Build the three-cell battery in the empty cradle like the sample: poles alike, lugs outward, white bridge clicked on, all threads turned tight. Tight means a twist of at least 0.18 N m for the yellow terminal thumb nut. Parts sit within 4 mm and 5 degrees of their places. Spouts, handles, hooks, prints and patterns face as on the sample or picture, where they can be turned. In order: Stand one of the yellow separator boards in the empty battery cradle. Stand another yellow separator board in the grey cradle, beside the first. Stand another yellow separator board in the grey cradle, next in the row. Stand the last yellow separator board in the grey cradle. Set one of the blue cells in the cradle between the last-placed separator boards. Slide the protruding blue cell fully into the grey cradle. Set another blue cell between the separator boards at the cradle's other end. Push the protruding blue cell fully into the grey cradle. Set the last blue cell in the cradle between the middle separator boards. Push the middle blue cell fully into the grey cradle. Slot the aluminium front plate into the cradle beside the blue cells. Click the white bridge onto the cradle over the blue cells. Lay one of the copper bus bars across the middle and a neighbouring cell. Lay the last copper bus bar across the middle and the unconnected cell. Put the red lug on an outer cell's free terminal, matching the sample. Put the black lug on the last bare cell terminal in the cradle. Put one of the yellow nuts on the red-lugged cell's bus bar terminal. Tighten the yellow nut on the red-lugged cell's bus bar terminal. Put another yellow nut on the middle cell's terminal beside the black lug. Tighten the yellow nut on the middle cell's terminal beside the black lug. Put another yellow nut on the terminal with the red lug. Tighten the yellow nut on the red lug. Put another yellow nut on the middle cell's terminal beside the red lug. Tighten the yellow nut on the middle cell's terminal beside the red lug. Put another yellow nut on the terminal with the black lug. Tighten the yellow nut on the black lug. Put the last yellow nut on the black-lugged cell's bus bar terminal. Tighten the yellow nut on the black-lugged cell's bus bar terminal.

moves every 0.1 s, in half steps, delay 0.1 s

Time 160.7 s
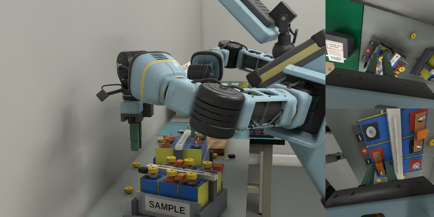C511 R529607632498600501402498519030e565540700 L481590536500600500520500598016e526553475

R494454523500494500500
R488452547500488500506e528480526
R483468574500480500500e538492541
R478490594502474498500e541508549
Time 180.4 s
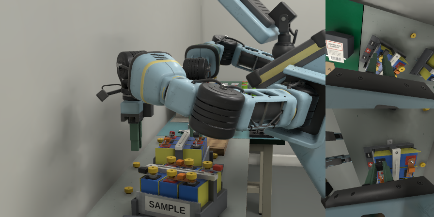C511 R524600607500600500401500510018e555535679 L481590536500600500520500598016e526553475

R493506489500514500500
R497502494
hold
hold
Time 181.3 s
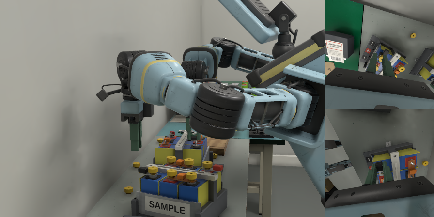C511 R523602605500600500402500519018e553538676 L481590536500600500520500598016e526553475

R498500500e490548505
R500502498500498502500e492538501
R502502498500496502500
R504502498500492500500
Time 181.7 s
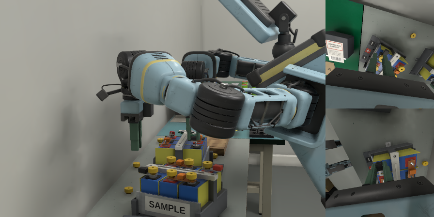C511 R523602605500600500402499519018e551548677 L481590536500600500520500598016e526553475

R504502498500492500500
R506504495500492500500
R504504496500490500500
R504506498500492500500
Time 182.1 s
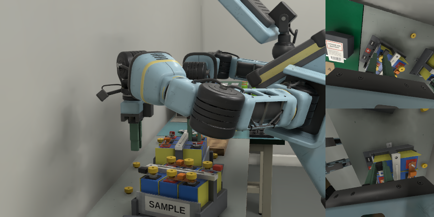C511 R524603604499600500401499513018e551549677 L481590536500600500520500598016e526553475

R502510498500496500500
R500514500504498500500
R500512500510498499500
R500512500518500498500
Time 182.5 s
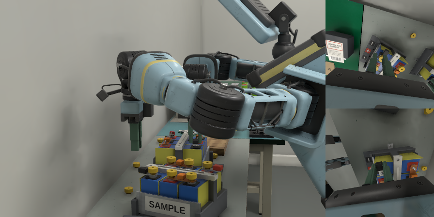C511 R524605604499600501400499509018e551550676 L481590536500600500520500598016e526553475

R500512500524500498500
R500512500528500497500
R500512500528500497500
R500510500522500498500
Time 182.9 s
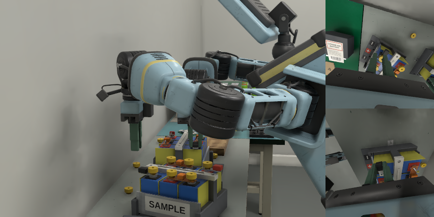C511 R524607604501598518400499509018e549548667 L481590536500600500520500598016e526553475

R500506500514500501500
R500502500508500501500
hold
hold
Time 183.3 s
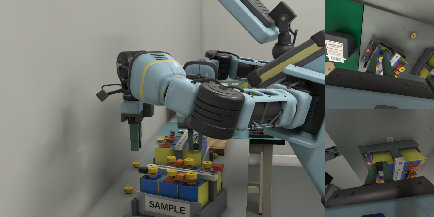C511 R524609604501596530400499509018e548547661 L481590536500600500520500598016e526553475

R500502500498500500510
hold
hold
hold
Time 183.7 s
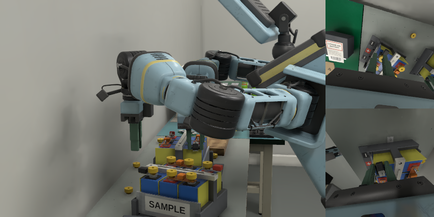C511 R524609604501596529400499509028e548548661 L481590536500600500520500598016e526553475

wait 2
R500484500
R500468502
R503448514500496500500e509464515
R509440529496490498515e519440534
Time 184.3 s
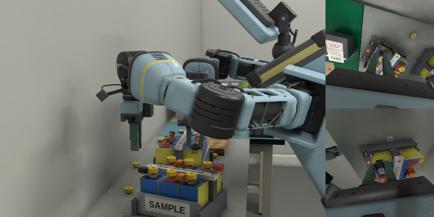C511 R524606604501596529400499509028e548546661 L481590536500600500520500598016e526553475

R519456558492482499500e527450574
R530484584488474499500
R535498597488470499500
R535500599488470499500
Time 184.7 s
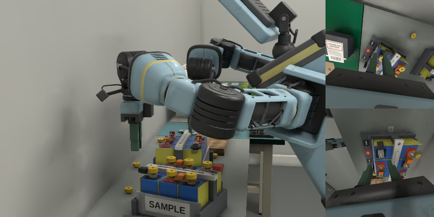C511 R528597615498597524400499496043e553538676 L481590536500600500520500598016e526553475

R537500597488470497500
R537502597488470495500
R535508597488470495500e576524606
R535518593488472495500e583528599
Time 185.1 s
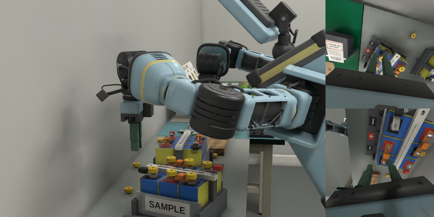C511 R535597637495599514404499473043e566541702 L481590536500600500520500598016e526553475

R534538585489474495500e580538583
R529558576491476495500
R524576562493480495500
R518588549494486497500
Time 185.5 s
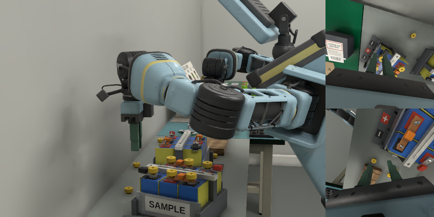C511 R542605655497600505411499455043e583550720 L481590536500600500520500598016e526553475

R516586539496488496500
R513576533498490498500
R508554523498494498500e521522510
R505534514498496500500
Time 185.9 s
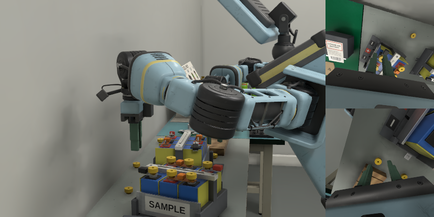C511 R546623665499600501416500446043e592561727 L481590536500600500520500598016e526553475

R501516506
hold
R500500500
hold
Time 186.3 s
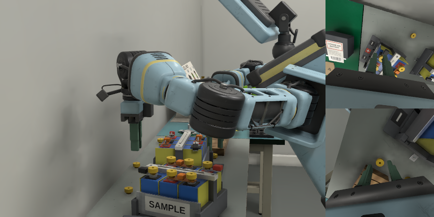C511 R546628667499600500417499445043e594562728 L481590536500600500520500598016e526553475

hold
R500504502500504498500
R498508502500510498500
R498516502500516500500
R496520502500518500500
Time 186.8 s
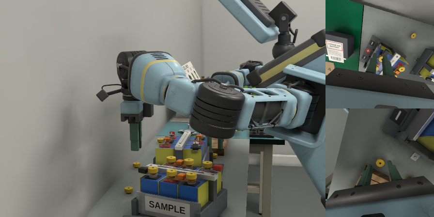C511 R546629667500600500414500449043e594563728 L481590536500600500520500598016e526553475

R498524502500512500500
R500524500
R500516500500502500500
hold
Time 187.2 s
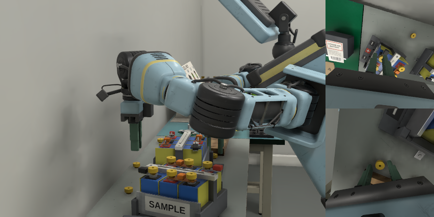C511 R546634667500600500411500455043e593566727 L481590536500600500520500598016e526553475

hold
R500500500500500500460
R500500500500500500460
R500500500500500500467
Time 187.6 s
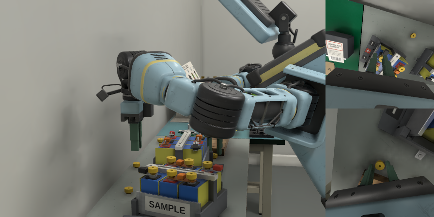C511 R546634667500600500410500456027e593566727 L481590536500600500520500598016e526553475

hold
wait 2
R497486494500496500500
R493472489500492500500
R488450481500486500500
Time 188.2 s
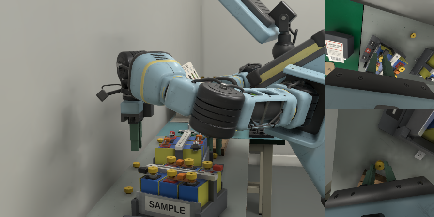C511 R546633667500600500411500455025e593566727 L481590536500600500520500598016e526553475

R484432475500480500500
R481418470500476500500e468452481
R479412464500474500500
R476412462500474500500
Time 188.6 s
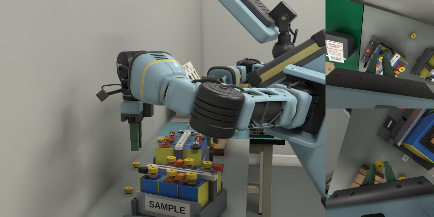C511 R542619662500600500418500443025e588559725 L481590536500600500520500598016e526553475

R476420462500472500500
R481440468500476500500
R486462473500482500500
R486474477500484500500
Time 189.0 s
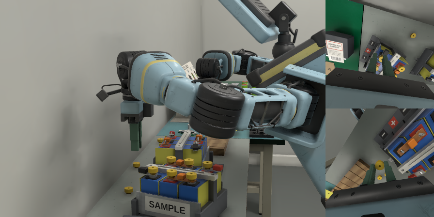C511 R538603654499600500430500428025e581550719 L481590536500600500520500598016e526553475

R486480477500484500500
R481484470500478500500
R476490460500472500500e465488465
R476502458500470500500
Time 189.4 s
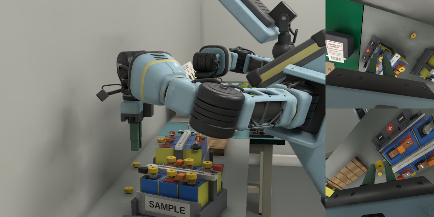C511 R535598648500600500441500419025e575548714 L481590536500600500520500598016e526553475

R478512462500474500500
R484514473500482500500
R491508485500488500500
R495504492
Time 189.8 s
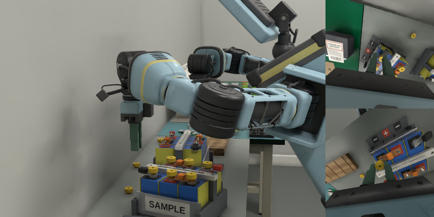C511 R530599640500600500457500410025e569548708 L481590536500600500520500598016e526553475

R498502496500498502500
hold
R500500500500500500500
R500500502
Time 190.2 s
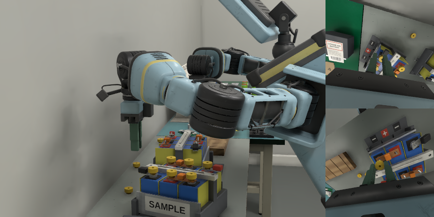C511 R529600639499600500460500409025e568548707 L481590536500600500520500598016e526553475

hold
hold
hold
R502506498
R506512495
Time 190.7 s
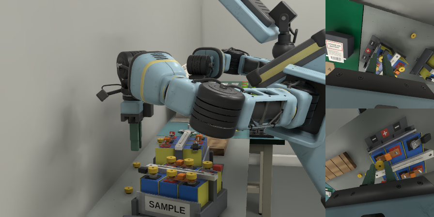C511 R529600639499600500459500409025e568549707 L481590536500600500520500598016e526553475

R504516496
R502516498
R500514500
R500512500
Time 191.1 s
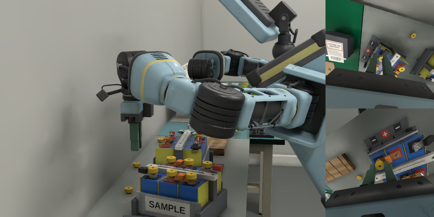C511 R530603638500600501459500409025e567550707 L481590536500600500520500598016e526553475

hold
hold
hold
R500506500498514498500
R500506500498534498500
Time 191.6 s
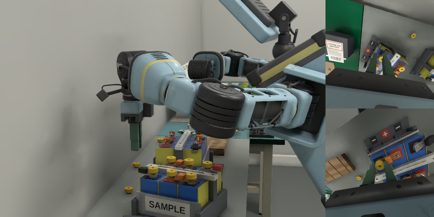C511 R530604638499600501459500409025e567551707 L481590536500600500520500598016e526553475

R500506500500568500500
R500506500500598500500e500488500
R500506500500610500500
R500506500500612500500
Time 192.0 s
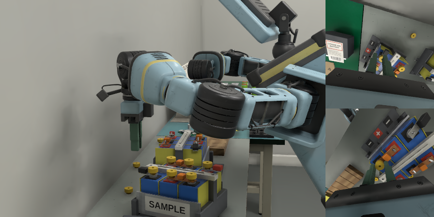C511 R530604638500600500423500436025e568550707 L481590536500600500520500598016e526553475

R500506500500614498500e502490500
R500506500500614498500
R500506500500614500500
R500506500500614498500e502486498
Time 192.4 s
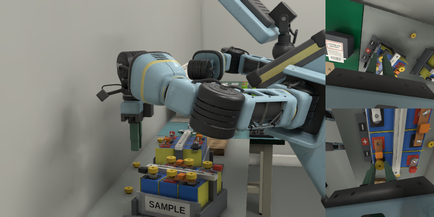C511 R530604638500600500401500513025e568547707 L481590536500600500520500598016e526553475

R500506500500614498500
R502504500502614498500
R502504500500614498500
R502504500500612498500e502484496
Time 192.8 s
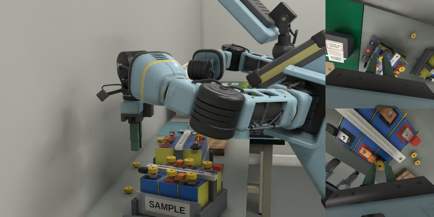C511 R530604638499600500443500582025e568544706 L481590536500600500520500598016e526553475

R502504500500614498500
R502504500500614498500
R502504500500614498500
R502504500500612498500e501482494
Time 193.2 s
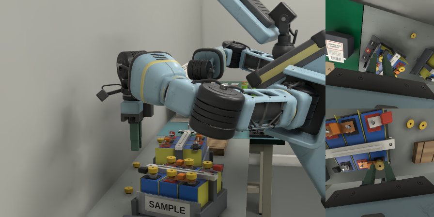C511 R530604639499600500522500597025e569541706 L481590536500600500520500598016e526553475

R502504500500614498500
R502504500500614498500
R502504498500614498500
R502504498500608498500e501478490
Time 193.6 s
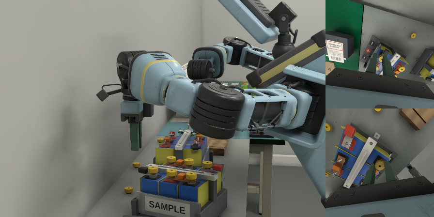C511 R530604639499600500587501549025e570537705 L481590536500600500520500598016e526553475

R502504498500582498500
R502504498500550498500
R502504498500510498500
R502504498500474498510
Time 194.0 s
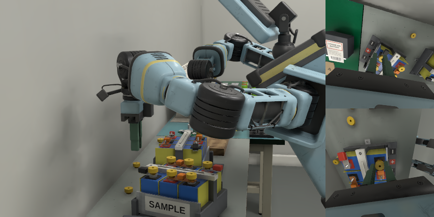C511 R530604639499600500600501491025e570533704 L481590536500600500520500598016e526553475

R502504498500438500507
R500504500500410500500
R500500500500398500500
R500500500500396500500e498512504
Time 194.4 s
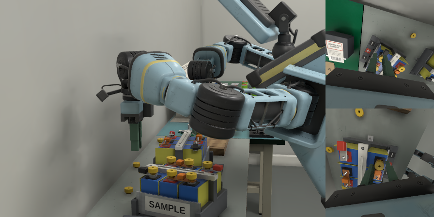C511 R530604638500600500595500531032e570536704 L481590536500600500520500598016e526553475

R500500500500394500500
R500500500500396500500
R500500500500396500500
R500498500498396500500e498512502
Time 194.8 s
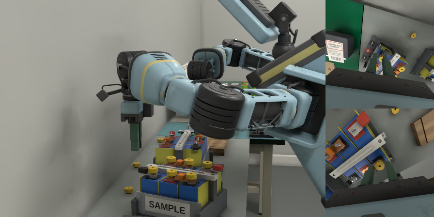C511 R530605638500600500547500588032e569540705 L481590536500600500520500598016e526553475

R500500500498396500500
R500500500500396502500
R500502500500396502500
R500500500500396500500e498512502
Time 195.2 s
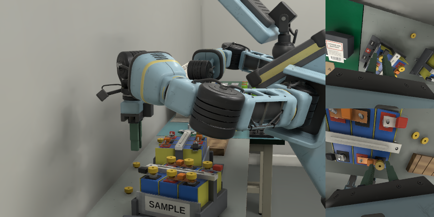C511 R530604638500600500472500596032e569543706 L481590536500600500520500598016e526553475

R500500502500394500500
R500500500500394500500
R500500500500396500500e498510500
R498500500500396500500
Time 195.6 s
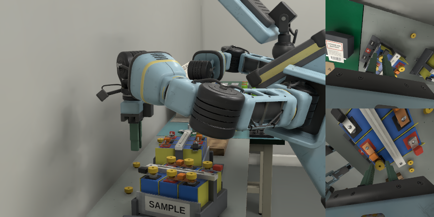C511 R530604639500600500413500548032e568546707 L481590536500600500520500598016e526553475

R500500500498396500500
R500500500498396500500e500512504
R500500500500396500500
R500500500500400500500
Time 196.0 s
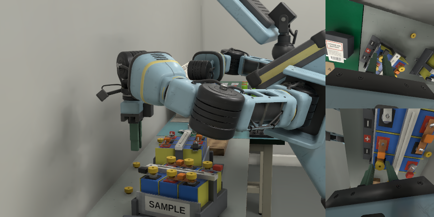C511 R530604639500600500403500474032e568549707 L481590536500600500520500598016e526553475

R500502500500422500500
R500500500500454500468
R500500500500492500500e500492498
R500500500500526500500
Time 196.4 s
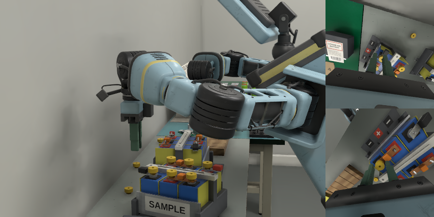C511 R530604639500600500432500426028e567551707 L481590536500600500520500598016e526553475

R500500500500562500500
R500500500500590500500
R500500500500602500500
R500500500500606500500e502486498
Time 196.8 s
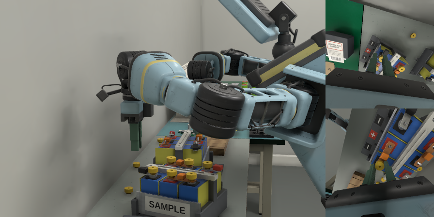C511 R530604638500600500409500458025e568549707 L481590536500600500520500598016e526553475

R500500500502606500500
R500500500502604500500
R500500500500604498500e502486498
R500500500500604500500
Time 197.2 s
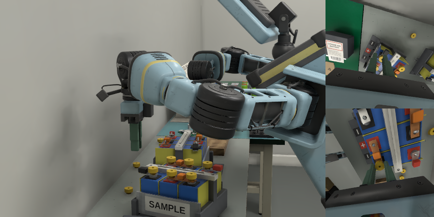C511 R530604638500600500406500534025e568547706 L481590536500600500520500598016e526553475

R500500500500604500500
R500500500500604498500
R500500500500604498500e502482496
R500500500500604500500
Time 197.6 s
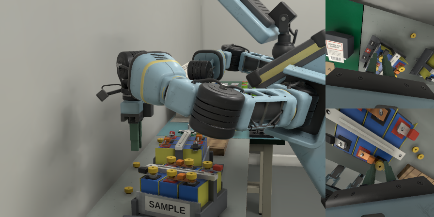C511 R530604639500600500456500590025e568544706 L481590536500600500520500598016e526553475

R502500500500604500500
R502500500500604500500
R502500500500604498500
R502500500500606498500e501480492
